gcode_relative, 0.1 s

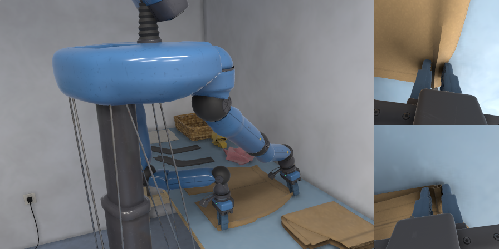R 714 -127 18, 28 -10 -95, -37 -93 -1, 19. L 273 -70 14, 3 0 -100, -36 -93 -1, 19. Base. Camera -596 -883 788, 63 73 -28, 75 -66 -5

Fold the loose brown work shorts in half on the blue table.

T1 G91 G1 X0.2 Y0.6 Z-0.1 A-0.2 B-0.2 C0.0 S12.8
T2 G91 G1 X0.1 Y1.0 Z0.1 A-0.4 B-0.2 C0.0 S12.6
